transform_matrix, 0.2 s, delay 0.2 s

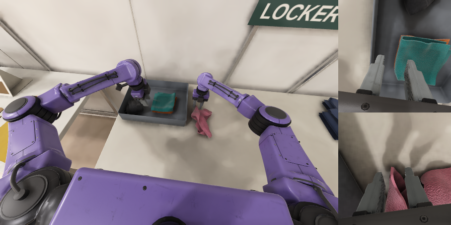R 603 -127 851, -9 0 -100, -8 -100 0, 34. L 493 178 993, 9 -14 -99, 100 -1 9, 34. Base. Head 7 57. Camera 120 8 1484, 54 7 -84, 12 -99 0
right matrix: 0.993 -0.078 -0.086 0.603 -0.078 -0.997 0.005 -0.127 -0.086 0.002 -0.996 0.851; gripper: 0.034
left matrix: 0.019 0.996 0.087 0.493 0.990 -0.006 -0.141 0.178 -0.140 0.089 -0.986 0.993; gripper: 0.034
base: 0.000 0.000 0.000
head: 0.121 0.999

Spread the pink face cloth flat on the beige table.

right matrix: 0.993 -0.077 -0.084 0.603 -0.077 -0.997 0.005 -0.126 -0.084 0.002 -0.996 0.841
left matrix: 0.018 0.996 0.086 0.493 0.990 -0.006 -0.142 0.178 -0.141 0.088 -0.986 0.994
base: 0.000 0.000 0.001
head: 0.120 0.999
